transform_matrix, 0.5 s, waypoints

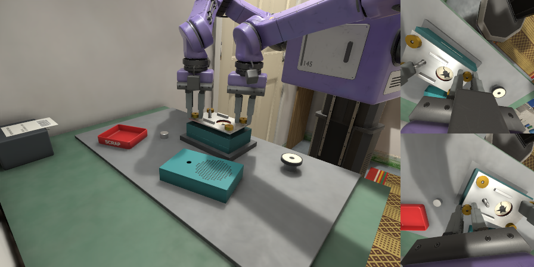R 548 -105 97, 0 0 -100, -79 62 0, 22. L 452 -6 96, 0 0 -100, -68 73 0, 21. Base. Camera 867 447 325, -47 -78 -42, -86 51 2
right matrix: -0.617 -0.787 -0.002 0.548 -0.787 0.617 -0.003 -0.105 0.004 0.000 -1.000 0.097; gripper: 0.022
left matrix: -0.735 -0.678 -0.002 0.452 -0.678 0.735 -0.003 -0.006 0.004 -0.001 -1.000 0.096; gripper: 0.021
base: 0.000 0.000 0.000

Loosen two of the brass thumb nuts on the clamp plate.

right matrix: 0.517 -0.856 0.001 0.548 -0.856 -0.517 -0.004 -0.105 0.003 0.001 -1.000 0.096; gripper: 0.013
left matrix: 0.371 -0.929 0.001 0.452 -0.929 -0.371 -0.003 -0.006 0.004 0.000 -1.000 0.096; gripper: 0.011
